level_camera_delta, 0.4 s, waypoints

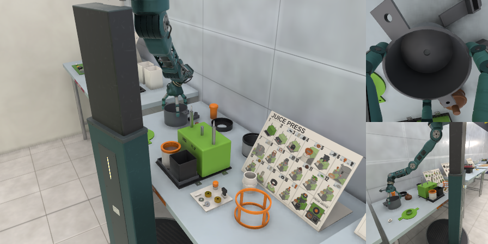R -62 772 1639, 0 100 0, 94 0 -33, 132, tips 0 -74 154, 65 38 154, -64 37 154. Base. Camera 860, -1 46 89, 100 2 0

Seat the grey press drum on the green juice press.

R511450533527457490485t500532501i458475499m542476498 B500500500
